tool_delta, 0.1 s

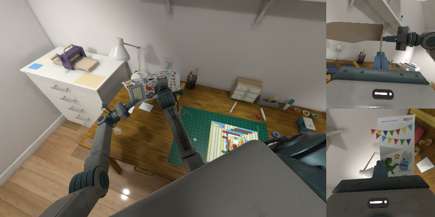R -10 508 618, -12 26 96, 11 96 -24, 0. L -151 581 537, 79 -32 52, 45 -26 -85, 0. Head -26 50. Camera 836, 0 77 64, 100 0 0

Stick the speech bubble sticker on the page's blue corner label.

R500500500500500500501 L500500500500501500499
